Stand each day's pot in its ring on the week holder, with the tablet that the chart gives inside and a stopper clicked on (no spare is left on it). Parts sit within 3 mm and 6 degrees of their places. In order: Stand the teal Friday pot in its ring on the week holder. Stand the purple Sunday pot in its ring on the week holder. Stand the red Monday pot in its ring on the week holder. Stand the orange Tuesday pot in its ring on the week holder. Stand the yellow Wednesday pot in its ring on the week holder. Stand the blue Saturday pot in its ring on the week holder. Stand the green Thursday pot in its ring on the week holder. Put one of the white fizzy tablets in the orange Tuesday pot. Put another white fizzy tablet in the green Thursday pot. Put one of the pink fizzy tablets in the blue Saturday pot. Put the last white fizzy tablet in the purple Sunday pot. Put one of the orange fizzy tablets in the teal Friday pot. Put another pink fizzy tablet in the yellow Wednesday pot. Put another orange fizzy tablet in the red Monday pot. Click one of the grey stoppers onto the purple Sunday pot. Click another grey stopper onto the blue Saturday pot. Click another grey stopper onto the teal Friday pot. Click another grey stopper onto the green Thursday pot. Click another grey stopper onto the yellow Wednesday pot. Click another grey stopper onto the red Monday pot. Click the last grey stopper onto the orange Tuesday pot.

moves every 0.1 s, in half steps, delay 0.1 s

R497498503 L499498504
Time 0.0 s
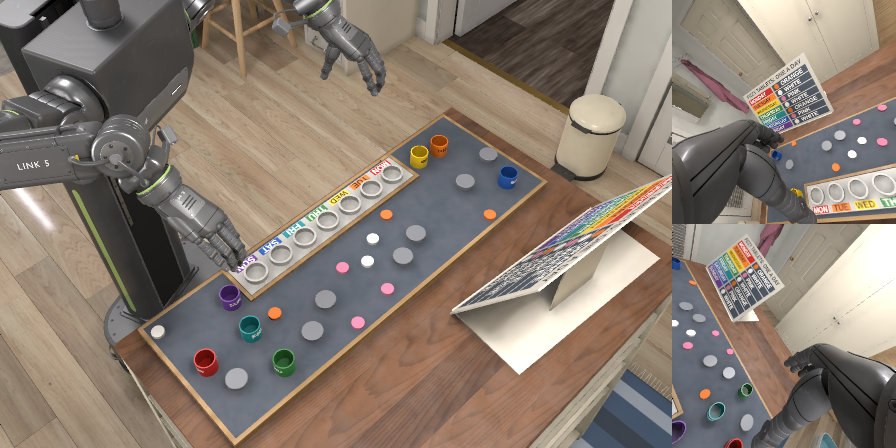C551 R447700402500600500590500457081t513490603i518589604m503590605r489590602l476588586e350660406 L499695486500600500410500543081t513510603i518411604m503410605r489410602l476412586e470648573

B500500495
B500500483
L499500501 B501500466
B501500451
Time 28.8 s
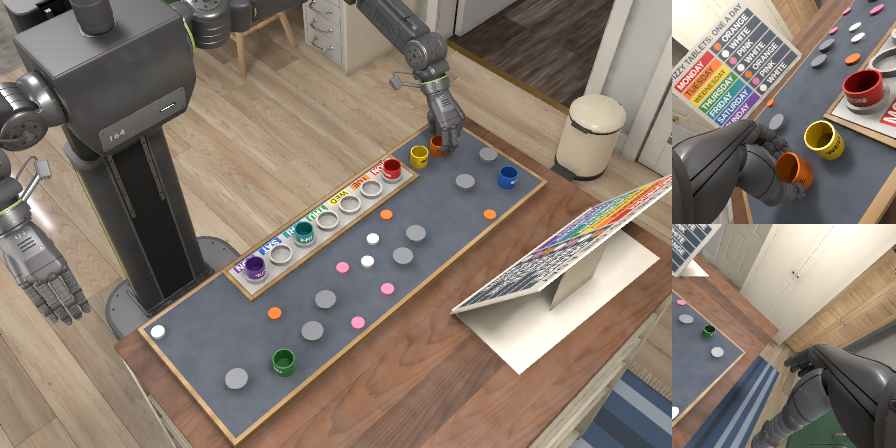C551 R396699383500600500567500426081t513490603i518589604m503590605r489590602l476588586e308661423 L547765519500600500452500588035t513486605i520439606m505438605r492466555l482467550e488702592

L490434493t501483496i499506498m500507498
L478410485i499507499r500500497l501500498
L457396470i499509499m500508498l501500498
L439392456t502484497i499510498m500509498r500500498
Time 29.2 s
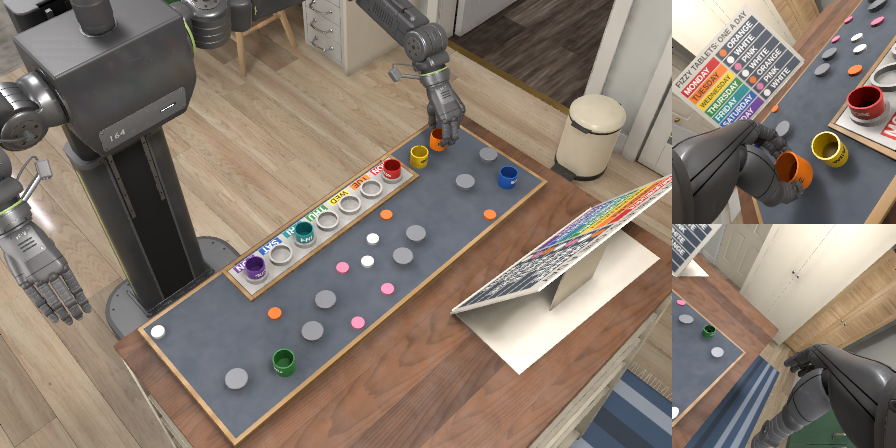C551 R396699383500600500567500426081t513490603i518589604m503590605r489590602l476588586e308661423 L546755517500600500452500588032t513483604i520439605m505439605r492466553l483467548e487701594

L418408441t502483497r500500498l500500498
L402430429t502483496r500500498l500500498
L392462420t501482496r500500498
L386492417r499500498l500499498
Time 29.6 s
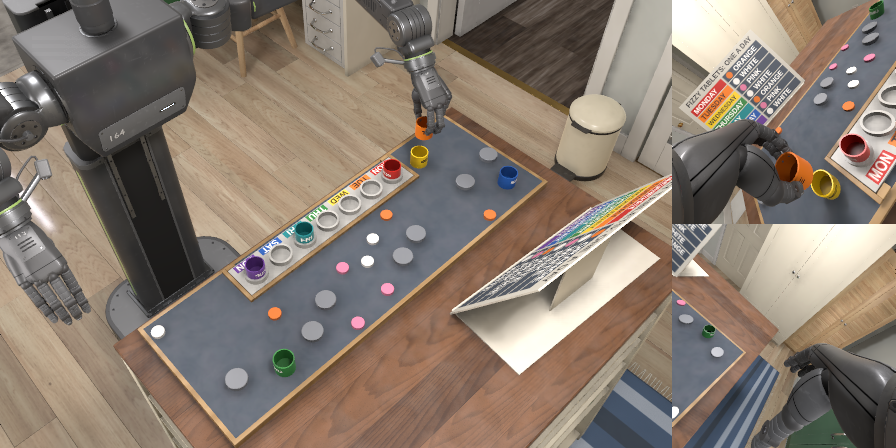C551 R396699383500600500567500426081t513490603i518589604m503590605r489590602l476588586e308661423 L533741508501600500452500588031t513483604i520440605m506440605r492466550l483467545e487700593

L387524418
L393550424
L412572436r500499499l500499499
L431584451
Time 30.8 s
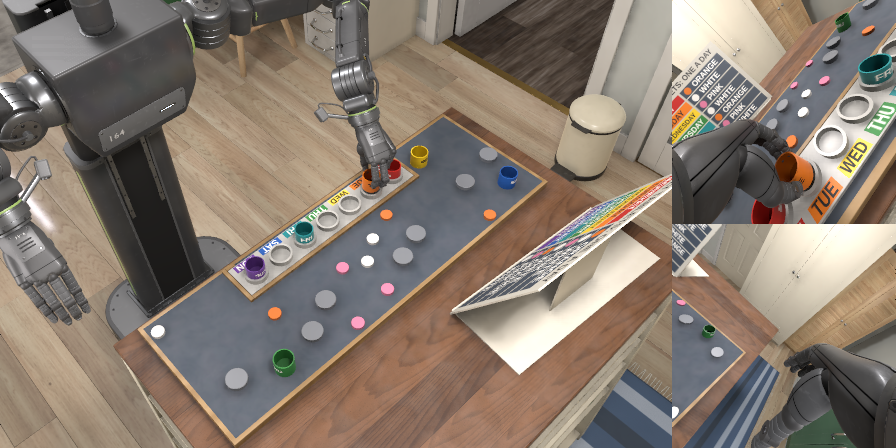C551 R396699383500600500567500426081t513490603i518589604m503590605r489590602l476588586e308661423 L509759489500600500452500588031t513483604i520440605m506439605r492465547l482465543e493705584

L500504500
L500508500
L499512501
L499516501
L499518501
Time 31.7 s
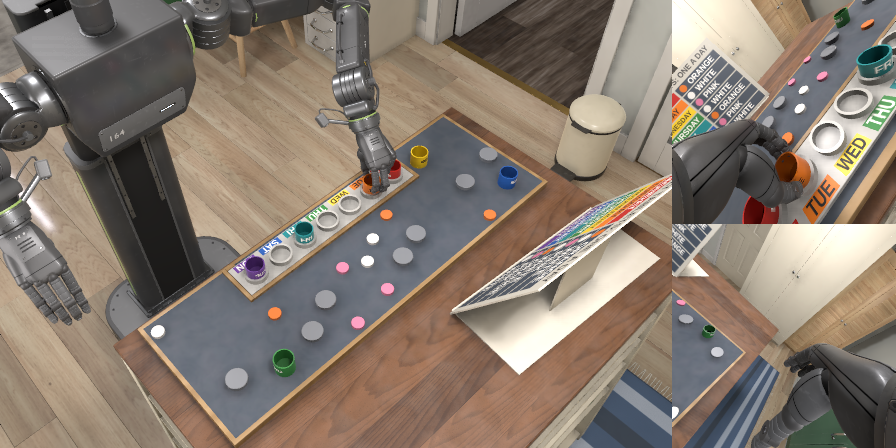C551 R396699383500600500567500426081t513490603i518589604m503590605r489590602l476588586e308661423 L509763489500600500452500588031t513483604i520440605m506439605r492465547l482465543e494706584

hold
L499500501t501491499i499505500m500505499
L499502501t500501500i500501500m500501500
Li500499500m500499500
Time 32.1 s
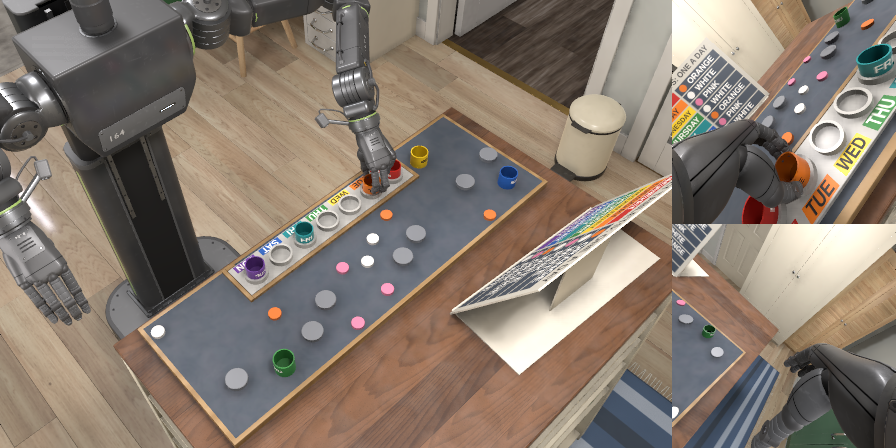C551 R396699383500600500567500426081t513490603i518589604m503590605r489590602l476588586e308661423 L509763489500600500452500588032t513484604i520439606m506439605r492465547l482465543e494706584

L499500501t500501500i500498500m500498500
L499496501t500501500i500497500m500497500
L499490501t500502500i500497500m500497500
L500478503t500507500i500492500m500492500r500501503l500500502
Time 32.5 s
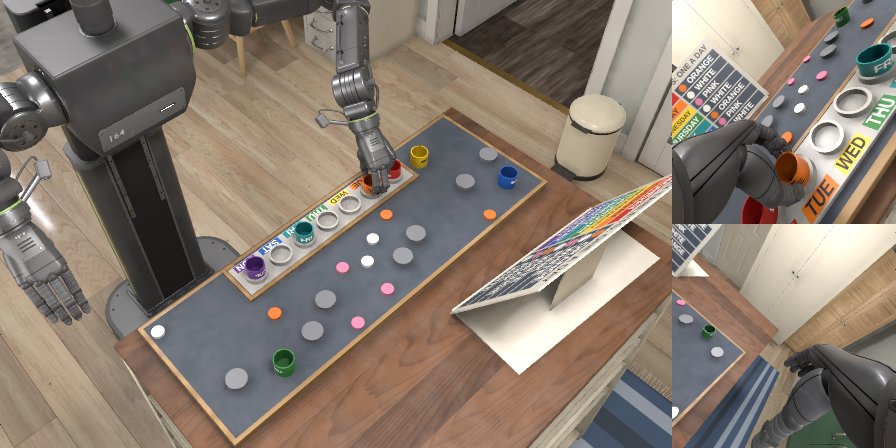C551 R396699383500600500567500426081t513490603i518589604m503590605r489590602l476588586e308661423 L509763489500600500452500588038t512486604i521436606m506436605r492465547l482465543e494706584

L506466508t500506500l500501503
L526464525r500502504l501502503
L551468545r500501505l500501504
L575478563
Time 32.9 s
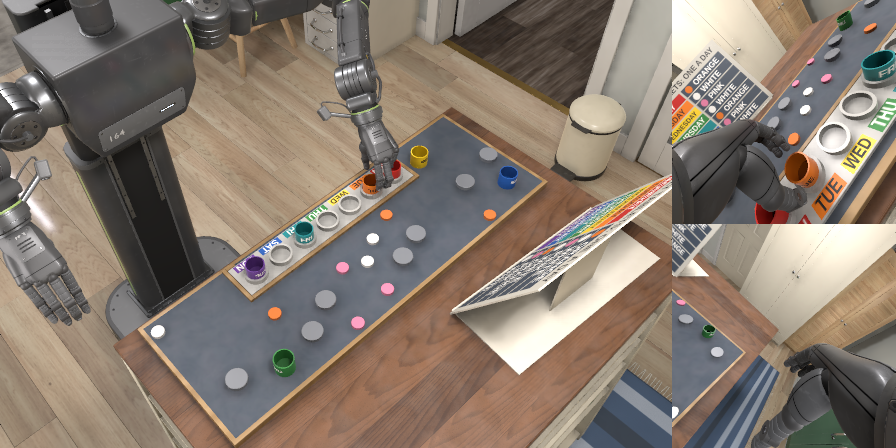C551 R396699383500600500567500426081t513490603i518589604m503590605r489590602l476588586e308661423 L513758492500600500452500588050t512492604i521430606m506429605r492467552l482467547e492704587

L591488575i499500500r500499503
L599496582r500500501l500500501
L597500581r500500501l500500501
L583510570
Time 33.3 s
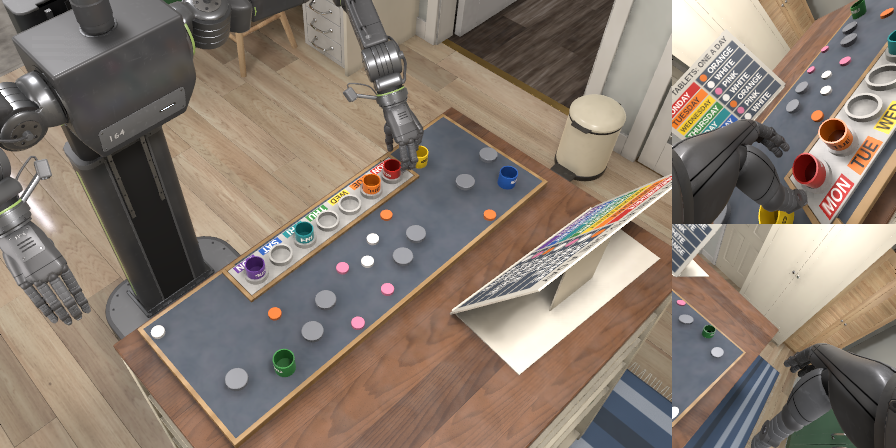C551 R396699383500600500567500426081t513490603i518589604m503590605r489590602l476588586e308661423 L527757504500600500452500588051t512492604i520429606m506429605r492467555l482467549e488702593

L564518555l501500501
L541518536
hold
L506504508
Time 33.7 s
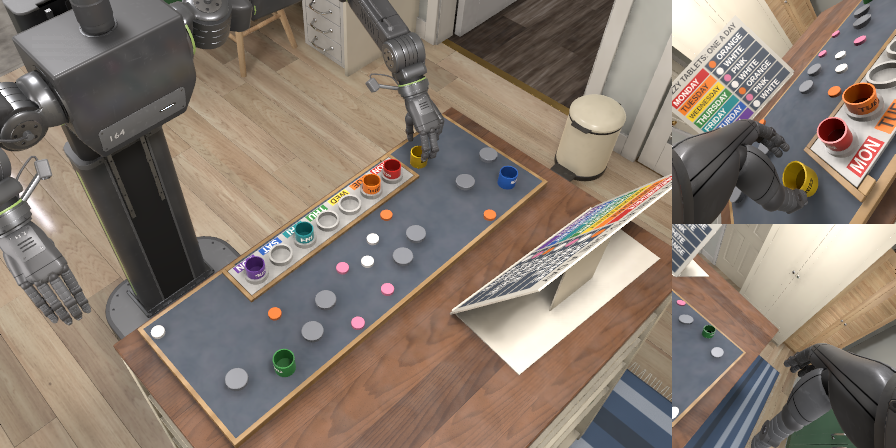C551 R396699383500600500567500426081t513490603i518589604m503590605r489590602l476588586e308661423 L536759511500600500452500588051t512492604i520429606m506429605r492466555l482467550e487701594

hold
hold
hold
L497514500t500496500i500502500m500503500
L499528499t500494500i500504500m500505500
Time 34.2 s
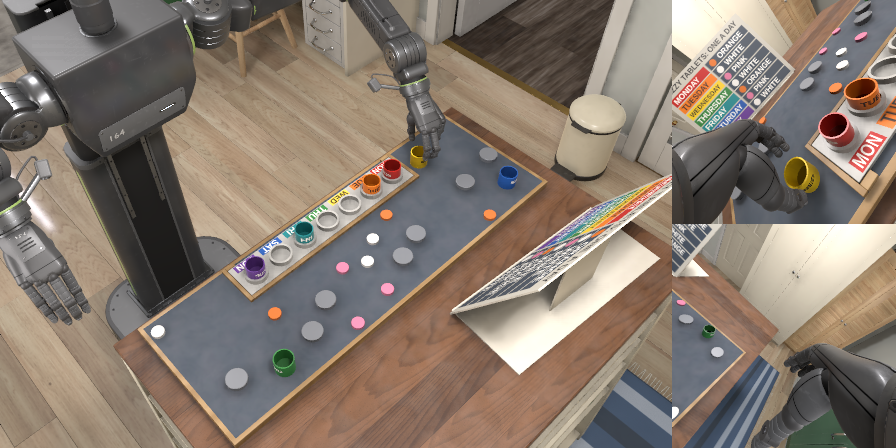C551 R396699383500600500567500426081t513490603i518589604m503590605r489590602l476588586e308661423 L536760511500600500452500588049t512492604i520430606m506430605r492466555l482467550e487701594

L499532499i500504500m500505500
L500526500t500495500i500505500m500505500
L499516501t500496500i500505500m500505500
Lt500496500i500506500m500505500
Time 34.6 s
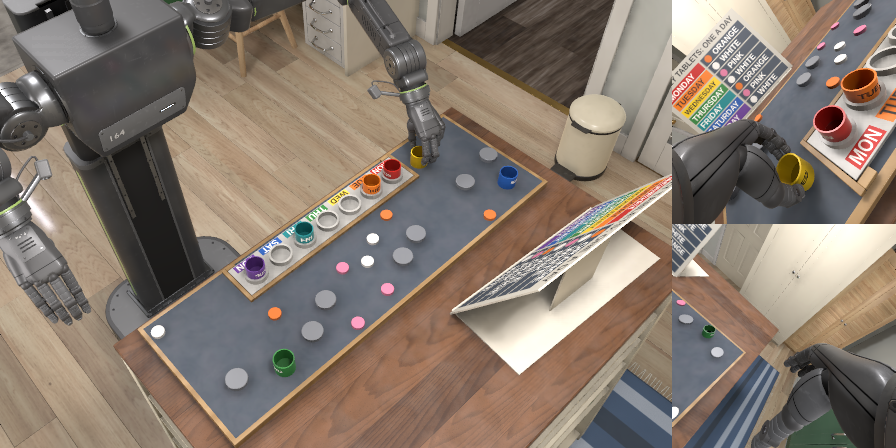C551 R396699383500600500567500426081t513490603i518589604m503590605r489590602l476588586e308661423 L536765511500600500452500588036t513485604i520436606m506437605r492466555l482467550e488702593

Lt500496500i500506500m500505500
L497498500t501500500i500501500m500501500
L497486500t501493499i500503499m500503499r500500499l500500499
L494468497t501485497i499506498m500506498r500500498l500500498
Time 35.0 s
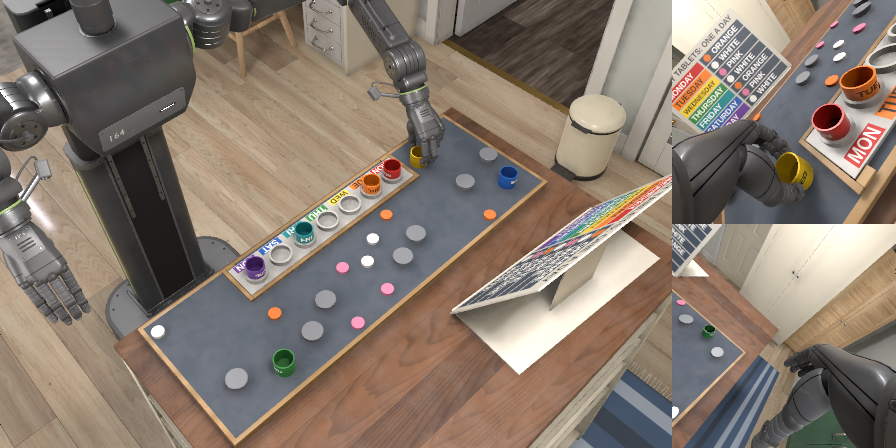C551 R396699383500600500567500426081t513490603i518589604m503590605r489590602l476588586e308661423 L536765511500600500452500588034t513485604i520439606m506439606r492466555l482467550e488702593

L486444492499502499500t501481496i499508498m499508497r500500497
L474426481499504499500i499508498l500500498
L454416465500506500500t501482496i499510498m500509497r500500498l501500498
L433418448500506500500r500500498
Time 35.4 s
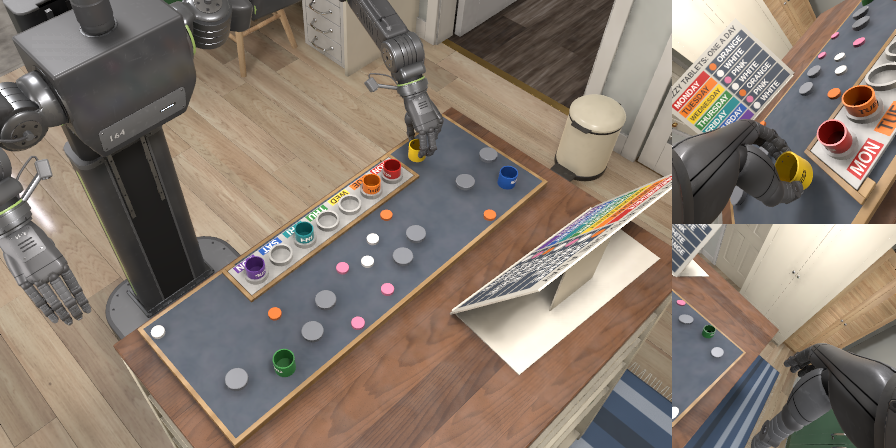C551 R396699383500600500567500426081t513490603i518589604m503590605r489590602l476588586e308661423 L533755508501600500454501589031t513483604i520439605m505439605r492467552l482467547e487701594

L416430432500508500500r500500498l500500498
L404448423500508500500
L399470418499508501500r500500498l500500498
L394490417499508501500
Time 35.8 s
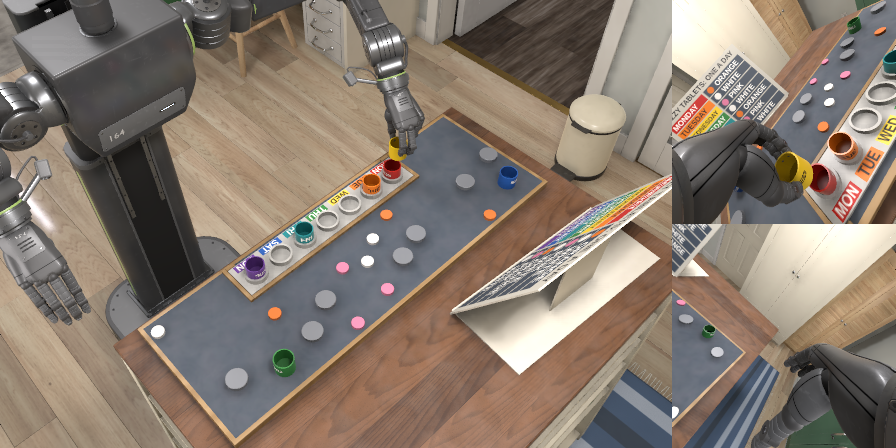C551 R396699383500600500567500426081t513490603i518589604m503590605r489590602l476588586e308661423 L519746496500600500457500590031t512483604i520439605m505440605r492467550l482467545e490701590

L397512417499508501500
L400530419500508500500r500499498l500499499
L413546432500508500500e531528435
L429558444e525524447
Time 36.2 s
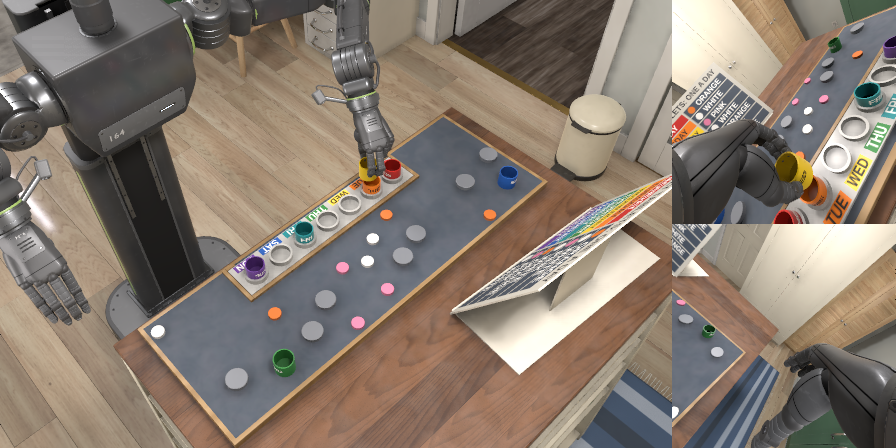C551 R396699383500600500567500426081t513490603i518589604m503590605r489590602l476588586e308661423 L504749483500600500461500592031t512483604i520439605m506440605r492466548l482466544e495706580

L451560465499504501500e516520460
L470554480r499499499l500499499e509518476
L486536492e504514487
hold
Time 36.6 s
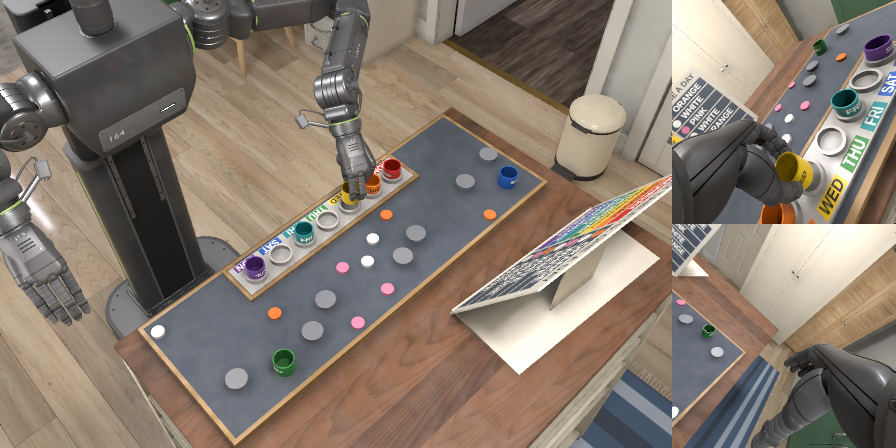C551 R396699383500600500567500426081t513490603i518589604m503590605r489590602l476588586e308661423 L498758479500600500463500593031t512483604i520439605m506440605r491465547l482465543e497708575

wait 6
L500498503
hold
hold
hold
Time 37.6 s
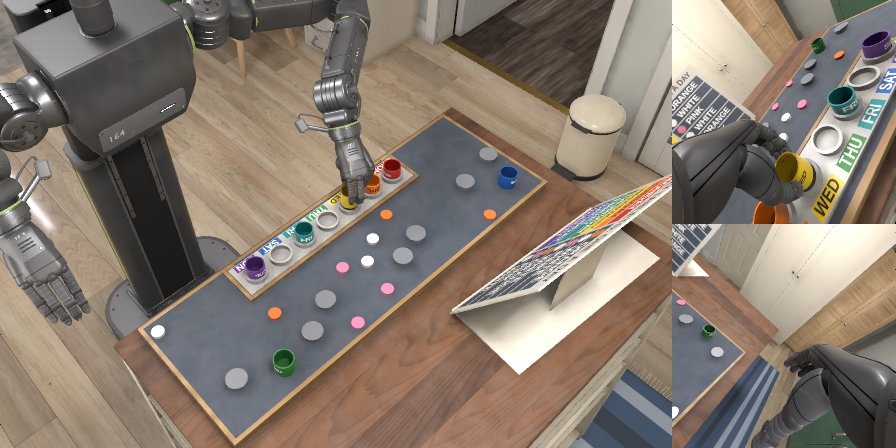C551 R396699383500600500567500426081t513490603i518589604m503590605r489590602l476588586e308661423 L498759479500600500463500593031t512483604i520439605m506440605r491465547l482465543e497709575

L497502503
L497504503
L497508503
L499512501
L499516501
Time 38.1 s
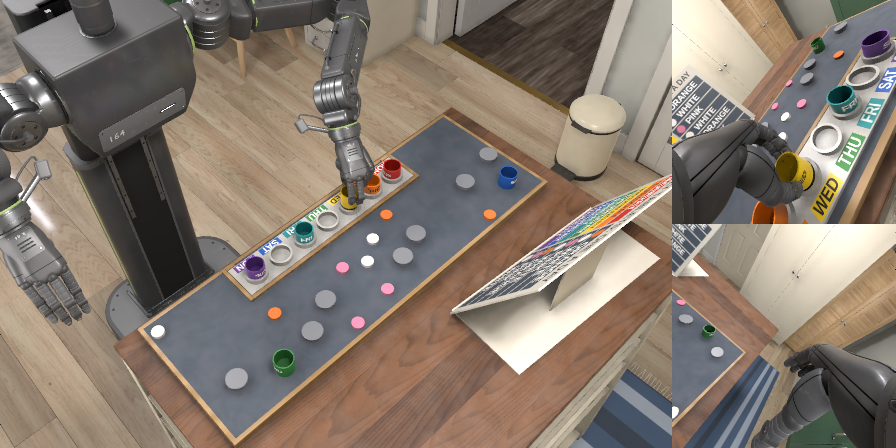C551 R396699383500600500567500426081t513490603i518589604m503590605r489590602l476588586e308661423 L498760479500600500463500593031t512483604i520439605m506440605r491465547l482465543e497709576

L499518501
L499514501
L499508501
hold
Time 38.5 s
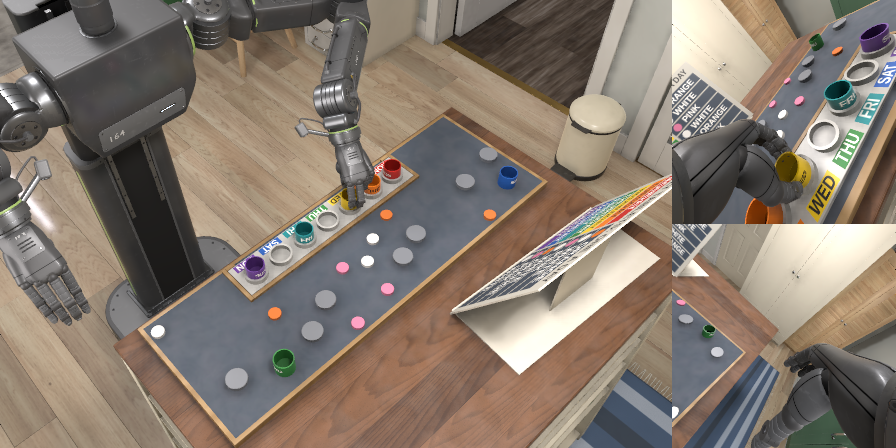C551 R396699383500600500567500426081t513490603i518589604m503590605r489590602l476588586e308661423 L498763479500600500463500593031t512483604i520439605m506440605r491465547l482465543e497710575

hold
hold
L499500501t501490498i499505499m500504499r500499500
Lt500499500i500501500m500501500r500500499
Lt500501500i500499500m500499500r500501500
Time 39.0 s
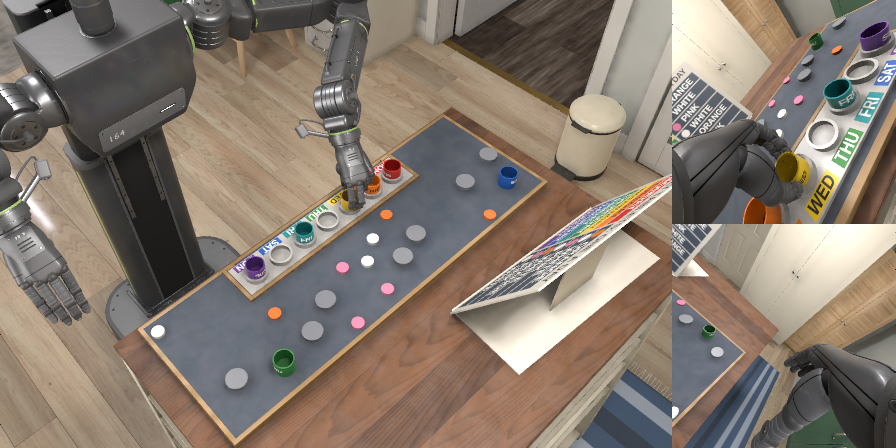C551 R396699383500600500567500426081t513490603i518589604m503590605r489590602l476588586e308661423 L498763479500600500463500593032t512484604i520439605m506439605r491465547l482465543e497710575

Lt500501500i500498500m500498500r500501500
L499496501t500502500i500498500m500498500
L499490501t500502500i500497500m500497500r500499500
L501476501t500507500i500493500m500493500r500500503l500502502
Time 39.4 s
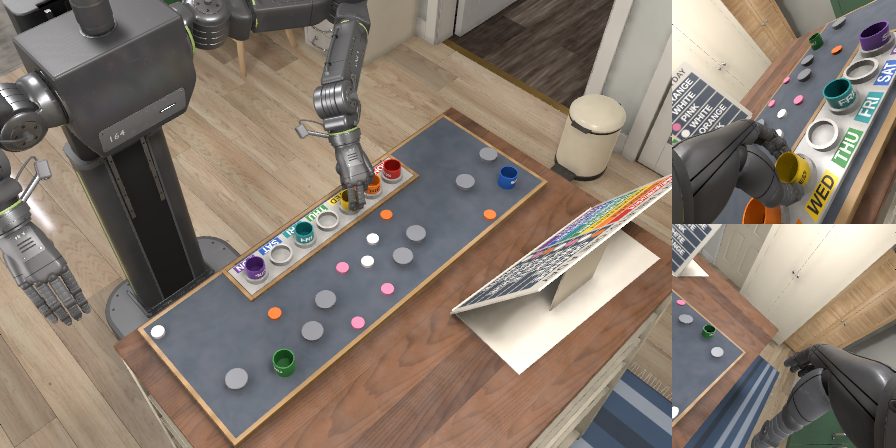C551 R396699383500600500567500426081t513490603i518589604m503590605r489590602l476588586e308661423 L498763479500600500463500593037t512486604i520437605m506437605r492466547l482465542e497710575

L510462504t500506500m500493500l500502505
L538456509500492500500r500501506l500501503
L573460516501482499500i500498500l500500502
L607472521500474500500r500500502l501500501
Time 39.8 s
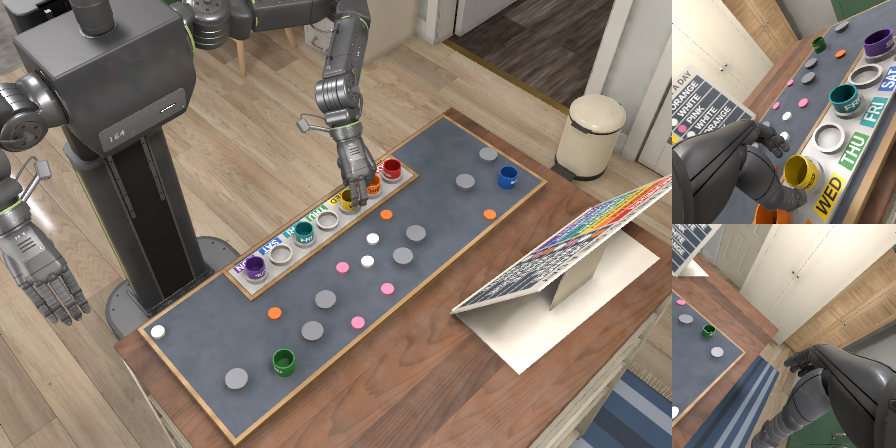C551 R396699383500600500567500426081t513490603i518589604m503590605r489590602l476588586e308661423 L501758479500600500461500592050t512492604i520430605m506430605r492466552l482467546e497708577

L628486525500470500500r500500502
L638496526500468500500l500500501
L642500527499468499500r500500502l500500501
L644504528500468497500l500500501
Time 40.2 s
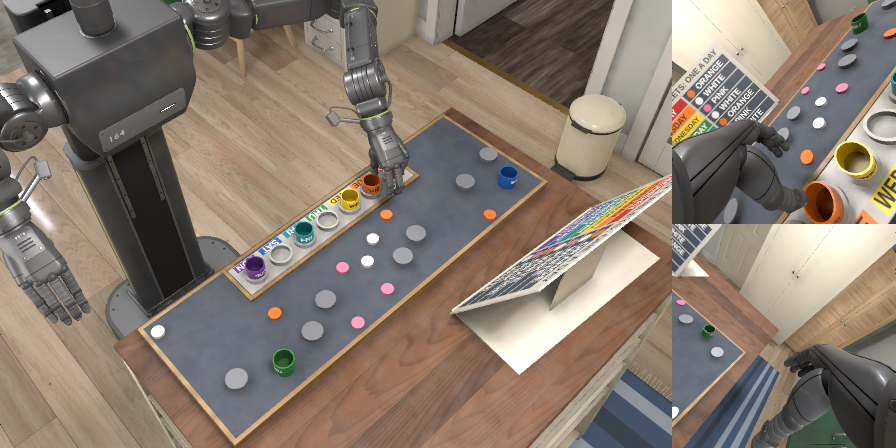C551 R396699383500600500567500426081t513490603i518589604m503590605r489590602l476588586e308661423 L521755483499600500447500585051t512492604i520430605m506430605r492466554l482467547e497707577

L644506528500468497500l500500501
L644506528500468497500l500500501
L644506528500468497500l500500501e516504457
L644506528500468497500
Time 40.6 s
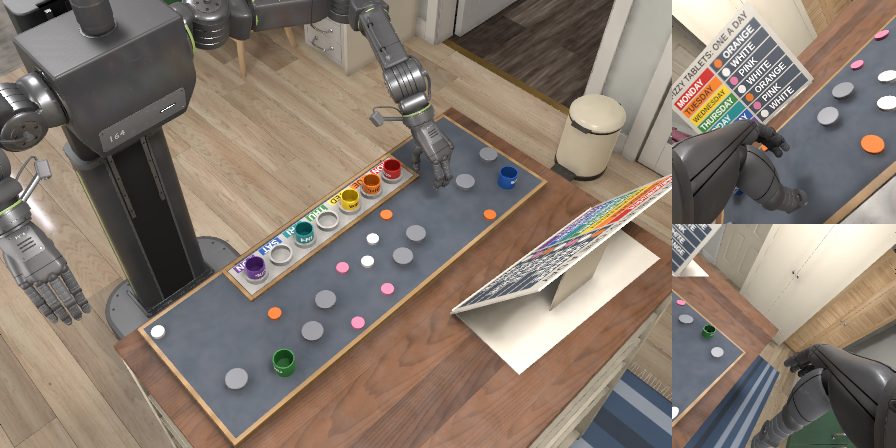C551 R396699383500600500567500426081t513490603i518589604m503590605r489590602l476588586e308661423 L543756487499600500433500574051t512492604i520430605m506430605r492466555l482467549e498708573

L644506528501468499500l501500501
L642504527501468499500
L635506526500468497500
L618510524500476497500
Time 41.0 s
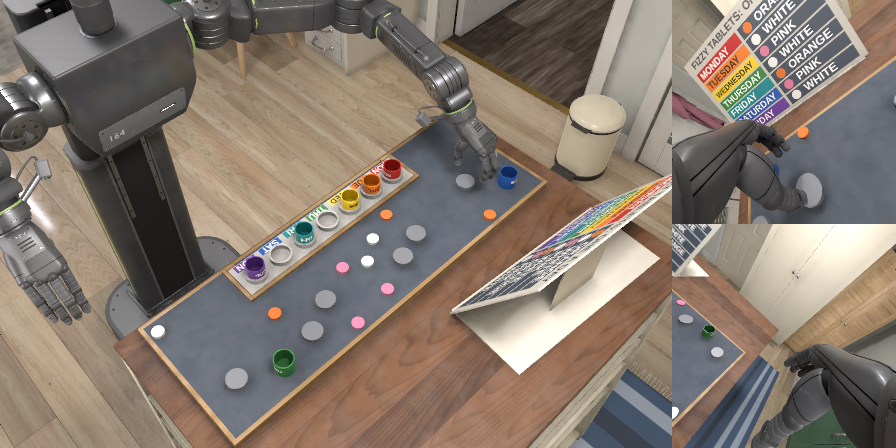C551 R396699383500600500567500426081t513490603i518589604m503590605r489590602l476588586e308661423 L566757491499600500422499562051t512492604i520430605m506429605r492466555l482467550e501710563

L595514519
L560512512
L530508506
hold
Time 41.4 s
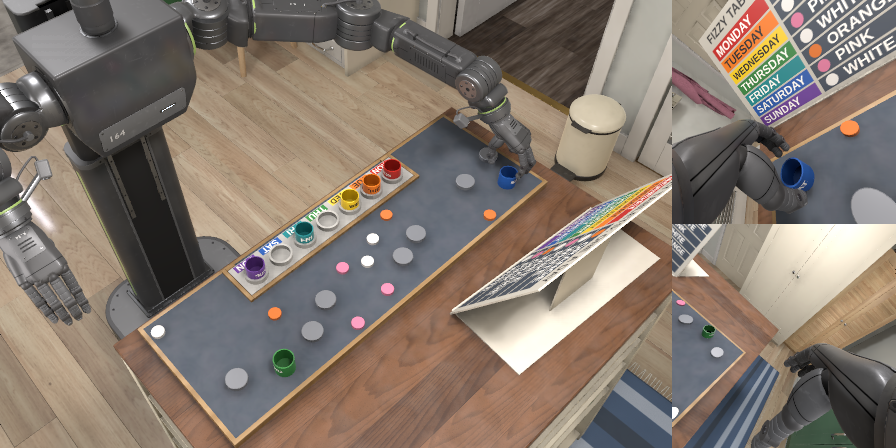C551 R396699383500600500567500426081t513490603i518589604m503590605r489590602l476588586e308661423 L581759494499600499417500555051t512492604i520430605m506429605r492466555l482467550e502711553

hold
hold
hold
hold
hold
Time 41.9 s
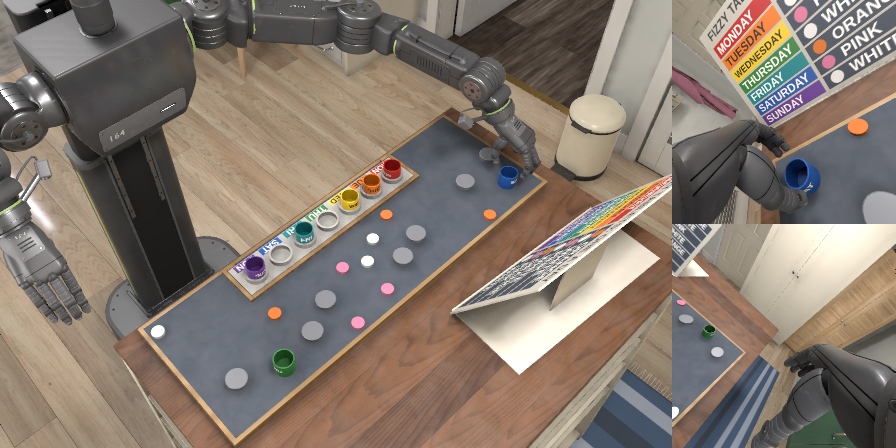C551 R396699383500600500567500426081t513490603i518589604m503590605r489590602l476588586e308661423 L582759494500600500417500555051t512492604i520430605m506429605r492466555l482467550e502711552

L499512501t500495500i500505500m500505500
L499526501
L499532501t500495500i500505500m500505500
L499528501t500496500i500505500m500505500
L497518500t500496500i500505500m500505500
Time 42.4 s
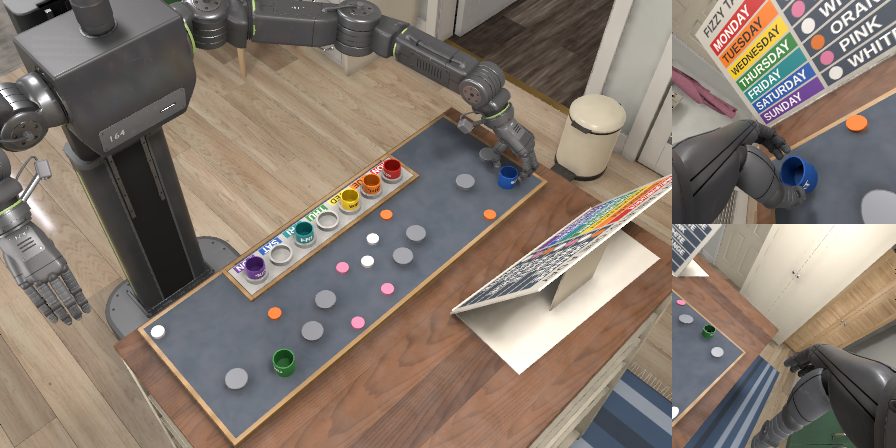C551 R396699383500600500567500426081t513490603i518589604m503590605r489590602l476588586e308661423 L582763494500600500417500555040t512487604i520435605m506435605r492466555l482467550e502713552

Lt500496500i500505500m500505500
L497502500t500496500i500505500m500505500
L497496500t500498500i500501500m500501500
L489486497t501490499i499504499m500503499r500500499l500500499
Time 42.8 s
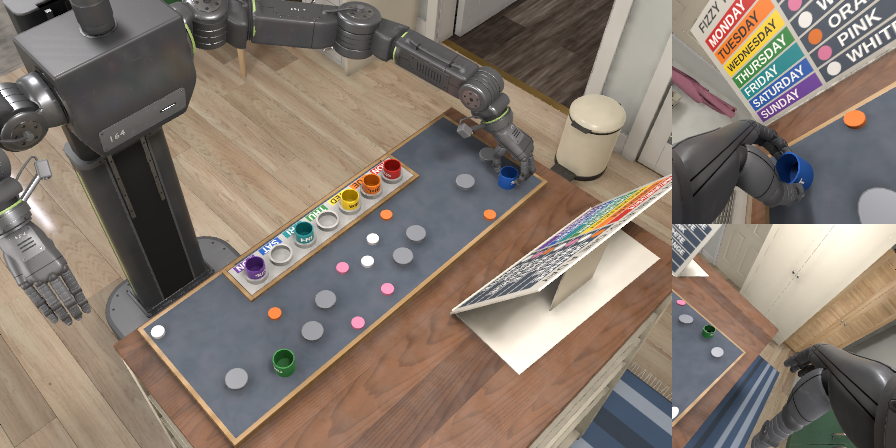C551 R396699383500600500567500426081t513490603i518589604m503590605r489590602l476588586e308661423 L582765494500600500417500555034t512486605i520440606m506440606r492466555l482467550e502714551

L477472492t502483496i499507498m500506497r500500497l500500498
L449462482500504500500t502481496i499509498m499508497
L417458471500508500500t501481495i499510498m499510497l500500498e497480552
L389462461500510500500i499511498r500500498l501500498e495478558
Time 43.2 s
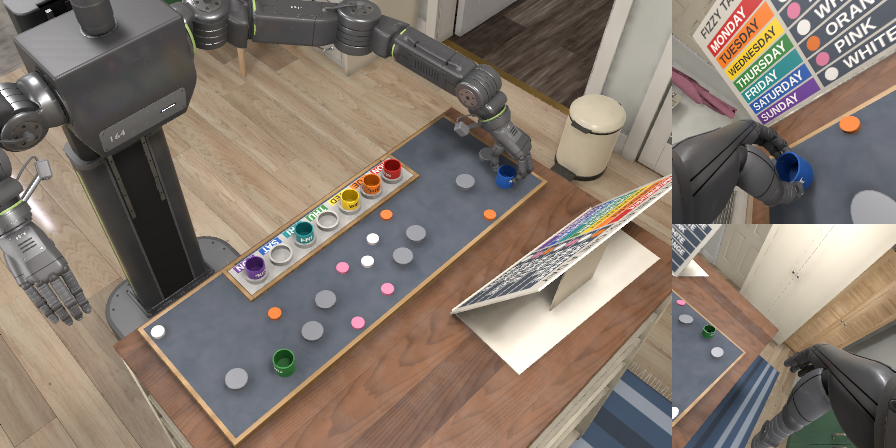C551 R396699383500600500567500426081t513490603i518589604m503590605r489590602l476588586e308661423 L577761492500600500417500556031t513483604i520439605m505440605r492466553l482467548e502712557

L370464454500512500500r500500498e494476553
L360466450500512500500r500500498l500500498e494486541
L354468448500512503500e495490528
L354468445500512503500r500500498l500500498e496492518
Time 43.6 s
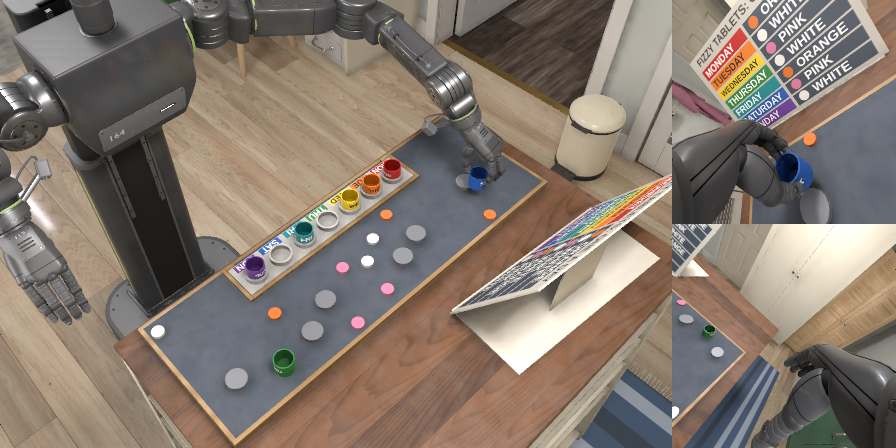C551 R396699383500600500567500426081t513490603i518589604m503590605r489590602l476588586e308661423 L558756485501600500421501561031t512484604i520440606m505440605r492466551l482467545e501709565

L356468446500512503500
L356468446499514501500
L354466448499514501500r500499499l500499499
L354468448499514501500
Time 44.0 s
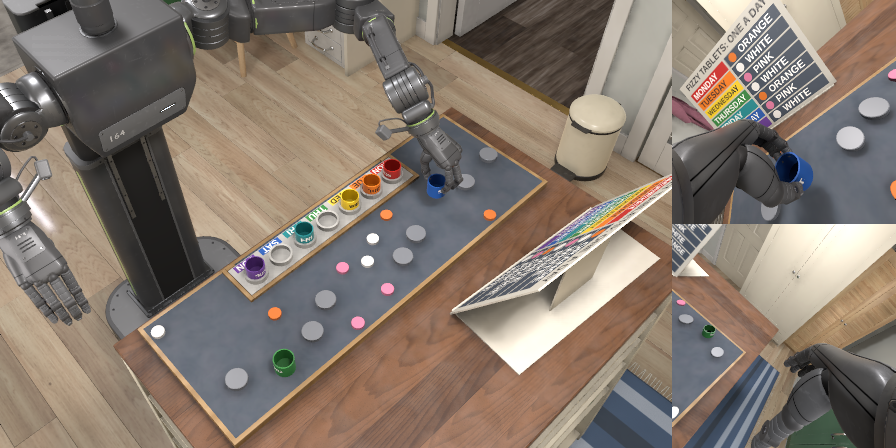C551 R396699383500600500567500426081t513490603i518589604m503590605r489590602l476588586e308661423 L536751476501600500425501566031t512484604i520440606m505440605r492467549l482467544e501708565

L354468448501512501500
L354468445501512501500e511488447
L354468445501512501500r500499499l500499499e512470435
L354470445499512501500e512452429
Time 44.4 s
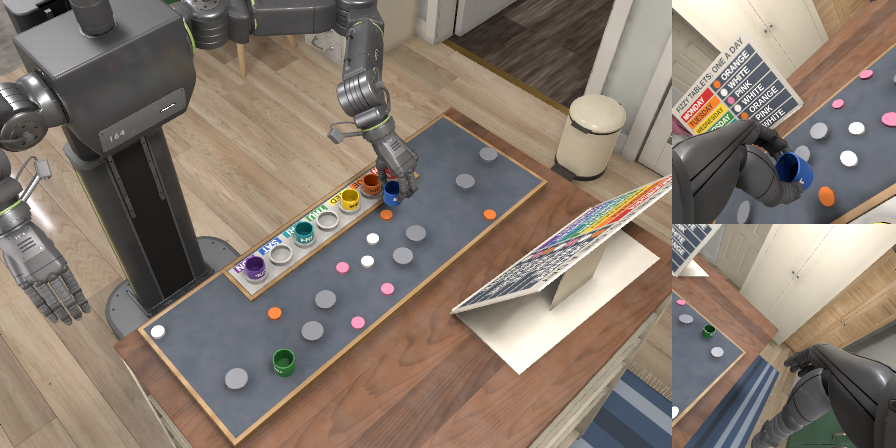C551 R396699383500600500567500426081t513490603i518589604m503590605r489590602l476588586e308661423 L513746467501600500429500571031t512484604i520440606m505440605r492466548l482466543e502706558

Re501502499 L354474448499514501500e508440419
L356484449500512500500e503434407
L356498449501512501500m501509498r499499499e496430394
L358518449501512501500e488428387
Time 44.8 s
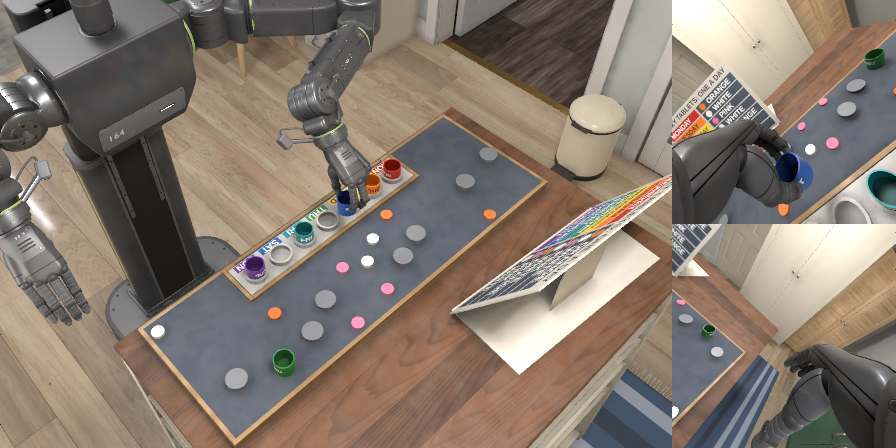C551 R396700383500600500567500426081t513490603i518589604m503590605r489590602l476588586e308661423 L491743458501600500434501575031t512484604i520440606m505440605r492465547l482465542e503697545

L367538451501512501500e478434380
L383558458500512500500e471444385
L404572467500512500500e470464398
L434572479e477492423
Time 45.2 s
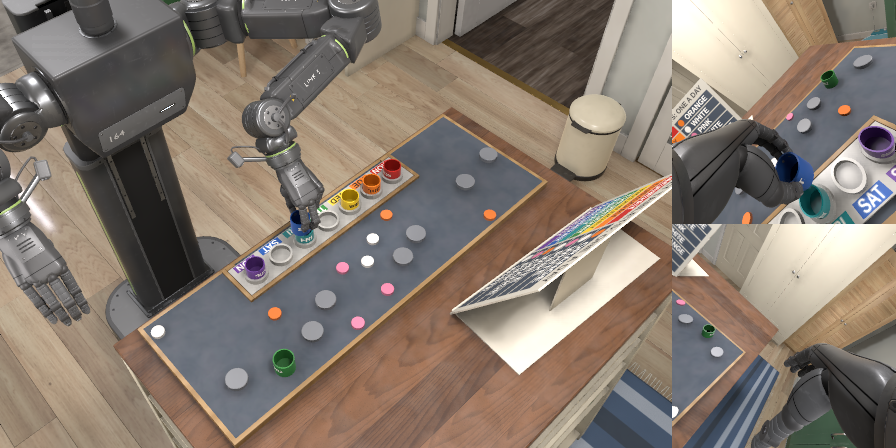C551 R396700383500600500567500426081t513490603i518589604m503590605r489590602l476588586e308661423 L470749450501600500439500579031t512484604i521440606m506440606r491464547l482465542e500688526

L460564490
L480542498
L492524500499502501500
hold
